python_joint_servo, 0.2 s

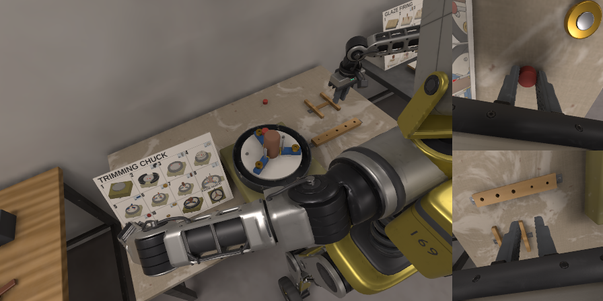R joints 93 52 -108 102 -92 75 -130, 441 -244 222, 0 0 -100, 0 100 0, 22. L joints 55 72 -113 51 -56 42 -127, 295 623 17, 0 0 -100, -100 6 0, 25. Torso joints 469. Base. Camera -45 386 895, 57 -16 -80, -42 -90 -12
right.servo_j([1.627, 0.905, -1.885, 1.787, -1.597, 1.302, -2.265])
right.gripper.move(0.022)
left.servo_j([0.968, 1.252, -1.966, 0.897, -0.979, 0.725, -2.212])
left.gripper.move(0.025)
torso.move(0.469)
base.move(0.000, 0.000, 0.000)

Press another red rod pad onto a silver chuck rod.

left.servo_j([1.107, 1.348, -2.012, 1.160, -1.230, 0.718, -2.112])
left.gripper.move(0.015)
